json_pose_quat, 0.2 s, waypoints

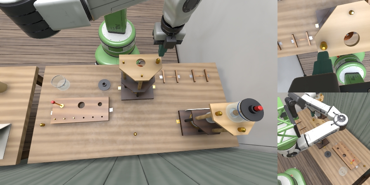R 630 324 1123, 0 1 -100, 13 -99 -1, 0. Base. Camera 948 225 1541, -31 4 -95, -7 100 7
{"arm": {"position": [0.630, 0.324, 1.123], "rotation": [0.003, -0.998, -0.066, 0.000], "gripper": 0.000}, "base": [0.000, 0.000, 0.000]}

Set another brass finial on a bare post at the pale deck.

{"arm": {"position": [0.630, 0.325, 1.123], "rotation": [0.002, -0.998, -0.066, 0.000]}, "base": [0.010, -0.008, 0.000]}
